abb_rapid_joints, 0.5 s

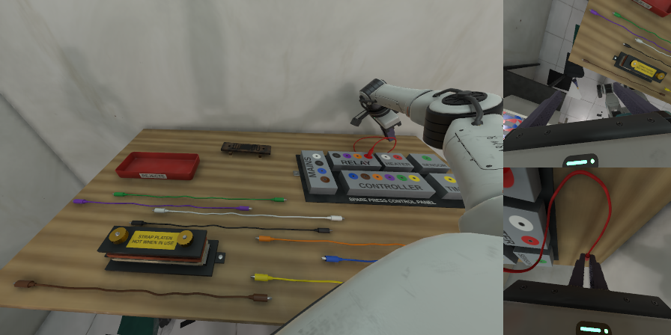R joints 94 60 -117 33 -113 73 -83, 424 -831 54, -19 -66 -73, 92 -38 11, 12. L joints -19 136 36 92 134 -96 27, 411 326 286, 0 0 -100, 0 -100 0, 128. Torso joints 322. Base. Head -29 42. Camera 144 -40 438, 66 -36 -66, -48 -88 0
T_ROB_R: MoveAbsJ [94.4,59.5,-117.3,32.7,-113.1,73.0,-82.9], vmax, fine, tool0;
T_ROB_R: g_MoveTo 11.6;
T_ROB_L: MoveAbsJ [-18.7,136.0,36.3,92.2,133.6,-96.0,27.1], vmax, fine, tool0;
T_ROB_L: g_MoveTo 128.0;
Set_torso [321.8];
Set_base [0.0,0.0,0.0];
Set_head [-28.5,41.6];

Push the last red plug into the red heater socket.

T_ROB_R: MoveAbsJ [101.5,64.8,-111.0,32.4,-106.4,78.4,-79.9], vmax, fine, tool0;
T_ROB_R: g_MoveTo 0.0;
Set_base [-0.1,0.0,0.0];
